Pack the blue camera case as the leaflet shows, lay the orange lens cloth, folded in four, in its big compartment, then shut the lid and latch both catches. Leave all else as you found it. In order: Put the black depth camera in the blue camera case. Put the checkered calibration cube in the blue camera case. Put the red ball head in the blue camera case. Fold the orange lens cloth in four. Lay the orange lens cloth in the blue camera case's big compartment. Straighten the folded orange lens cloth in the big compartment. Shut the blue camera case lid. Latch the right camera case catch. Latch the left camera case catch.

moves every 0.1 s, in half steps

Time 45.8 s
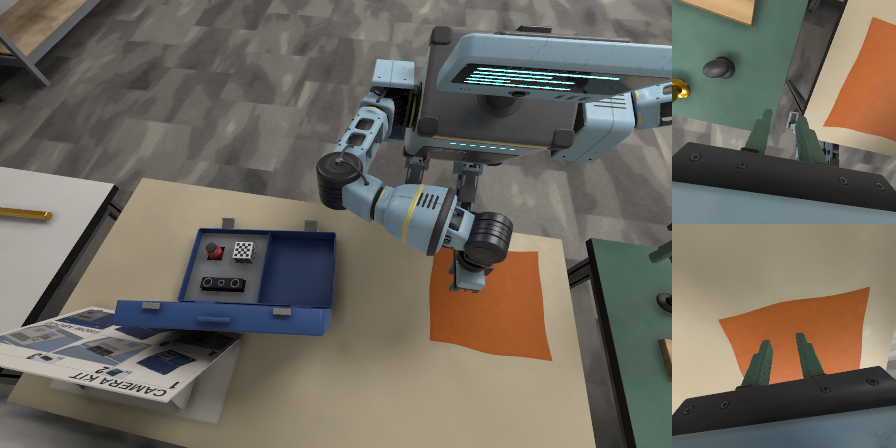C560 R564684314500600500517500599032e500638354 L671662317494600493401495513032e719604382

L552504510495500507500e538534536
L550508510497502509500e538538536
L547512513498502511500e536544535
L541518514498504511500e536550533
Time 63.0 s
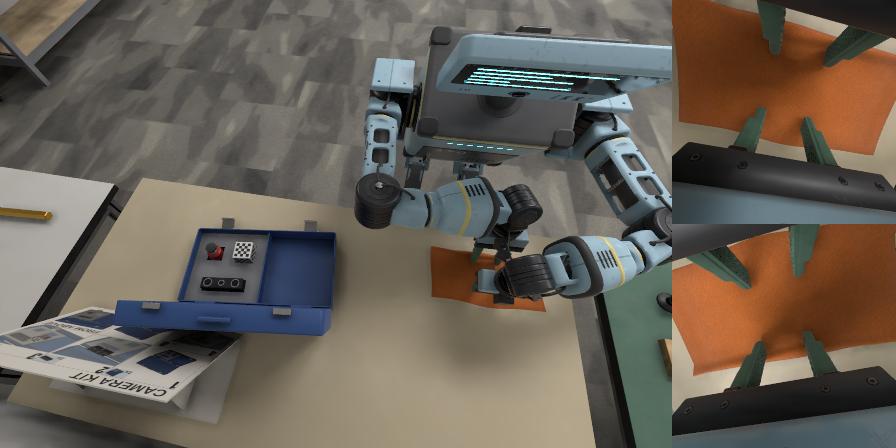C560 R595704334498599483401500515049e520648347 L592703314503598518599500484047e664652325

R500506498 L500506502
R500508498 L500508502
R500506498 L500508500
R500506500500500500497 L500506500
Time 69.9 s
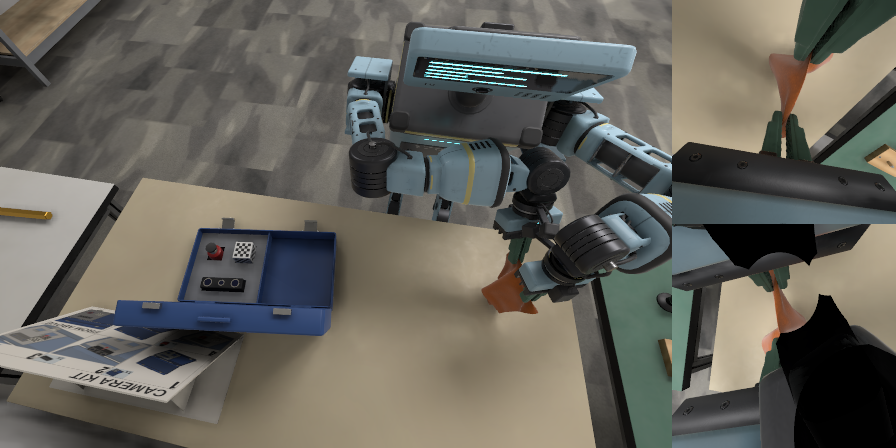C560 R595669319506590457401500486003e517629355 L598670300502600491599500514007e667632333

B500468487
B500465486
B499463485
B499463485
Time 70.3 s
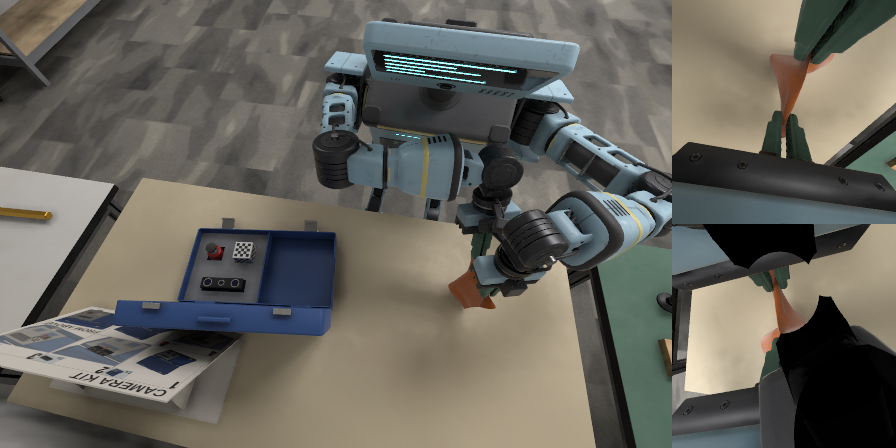C560 R573669323504590457400500491003e499629361 L575670303501600491600500509007e648632333

B499462485
R501500502 B499461484
B499461484
B500462484
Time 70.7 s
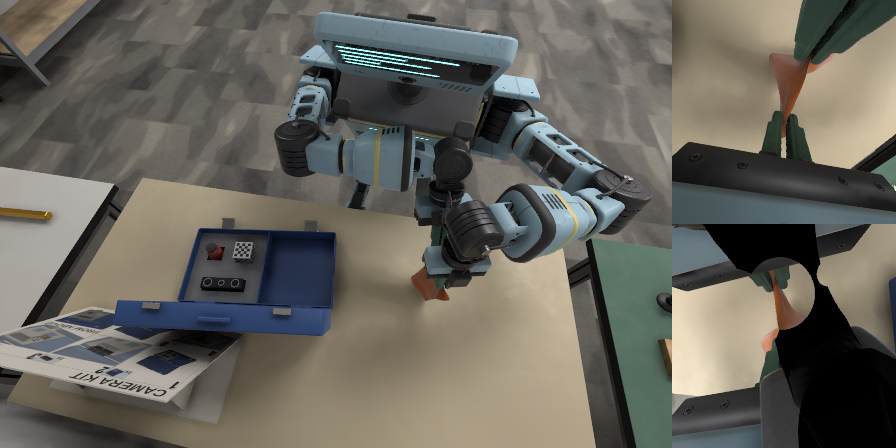C560 R551669328502590457400500495003e479629370 L552670308501600490600500504007e626632334

B500463485
B499464485
B499465486
B499467487
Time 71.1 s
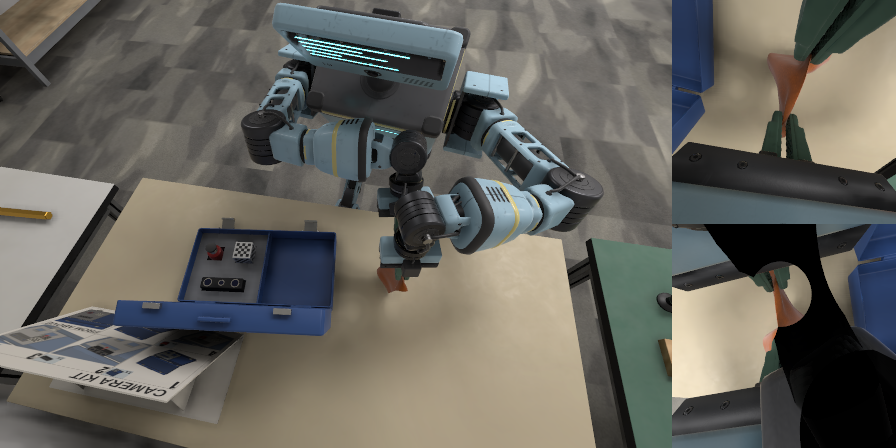C560 R531669333500590456400500500003e460629378 L531670313500600490600500500007e606632336

B500470488
B500473488
B500475489
B499478491
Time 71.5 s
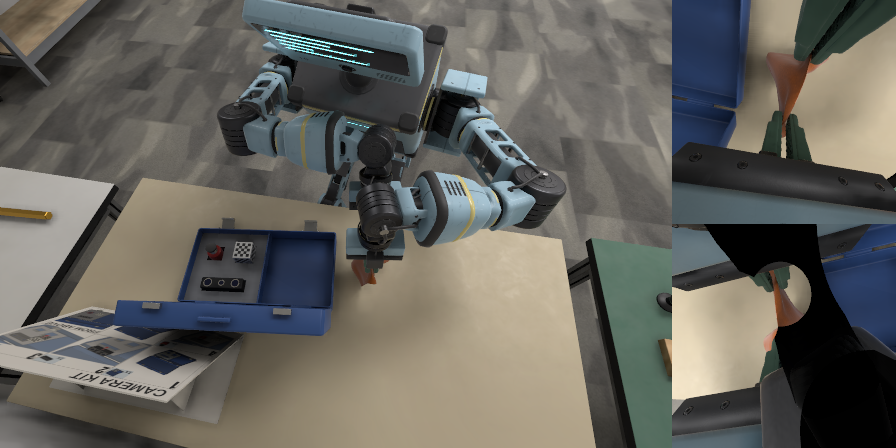C560 R517669337499590457400500503003e446629385 L517670317500600490600500497007e590632338

B499482493
B500485494
B500489495
B500493497
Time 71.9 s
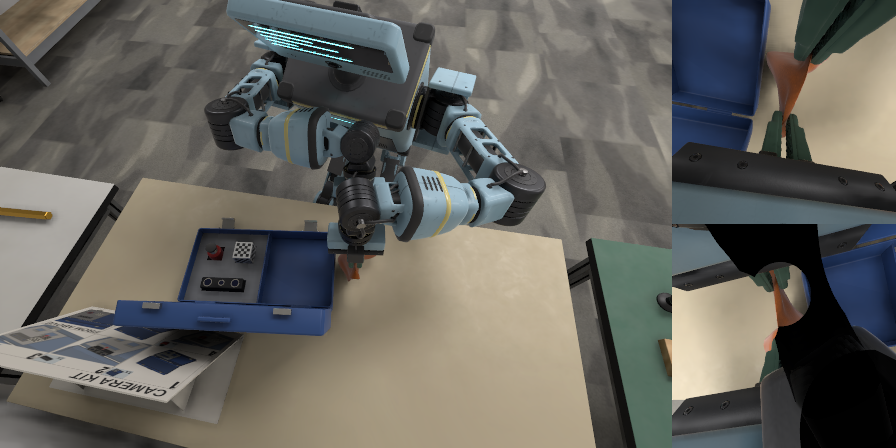C560 R508669340498590457400500505003e438629389 L507670320500600490600499494007e582632339

hold
hold
hold
hold
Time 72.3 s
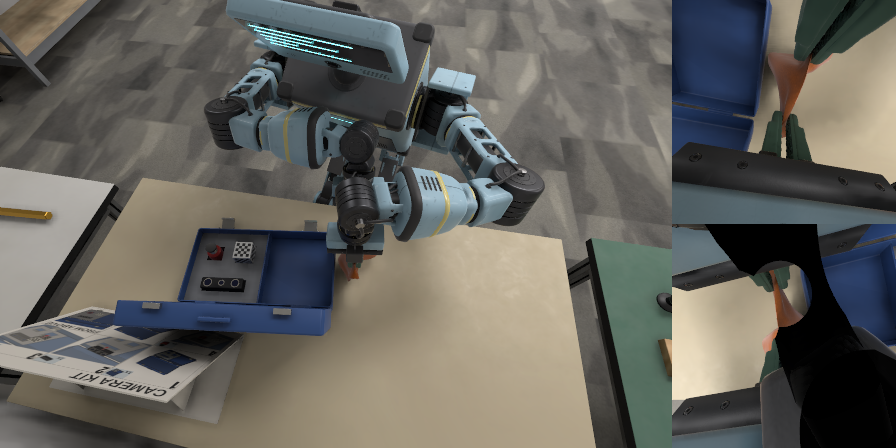C560 R508669340498590457400500505003e438629390 L507670320500600490600500494007e581632339

hold
hold
hold
R500500500 L500500500
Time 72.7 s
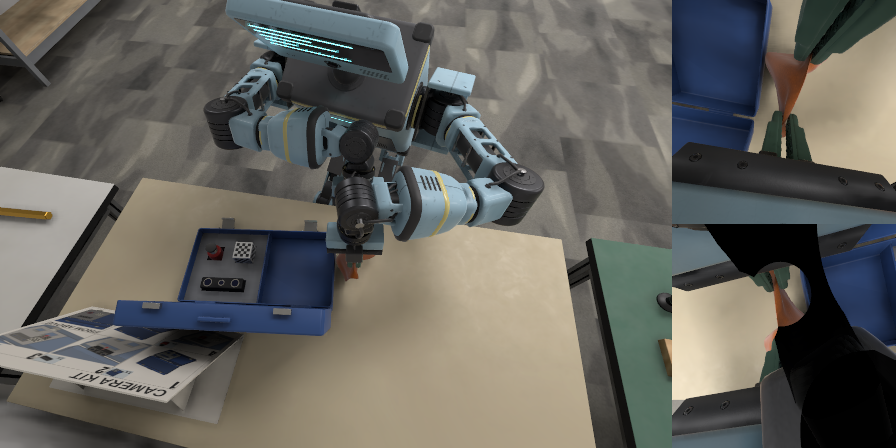C560 R508669340498590457400500505003e438629390 L507670320500600490600500494007e581632339

R498500501 L498500501
R488508503 L487506501
R473516503 L472516501
R454526504 L453526502
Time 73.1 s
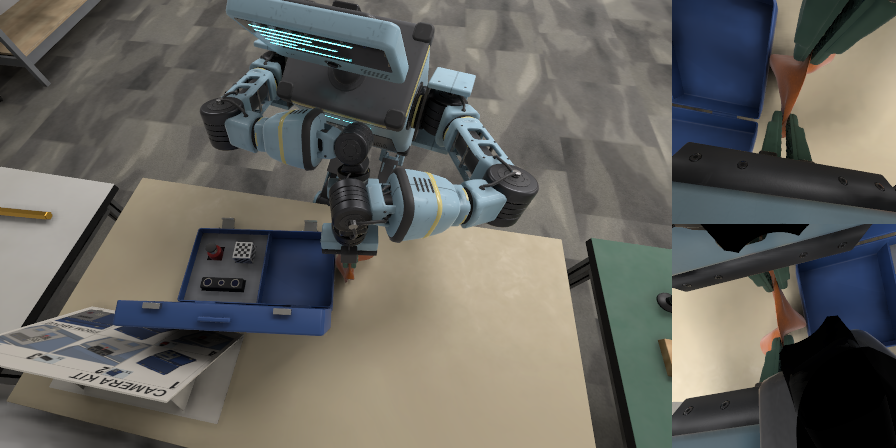C560 R504671340498590457400500505003e435630390 L503672320500600490600500494007e579632339

R441534505 L439534504
R435538505 L434536504498500501500
R435538505500502500500 L434536504
R437538505 L438536502e444508500
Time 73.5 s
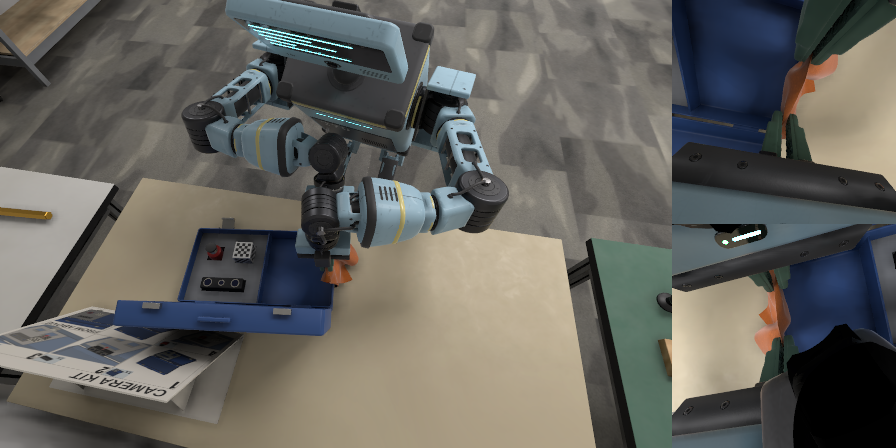C560 R492678341498590456400500505003e422635393 L491679321500600490600500495007e566635337

R441538503 L441536503
R442536502 L442536502
R443536504 L444538502
R445536503 L446536501
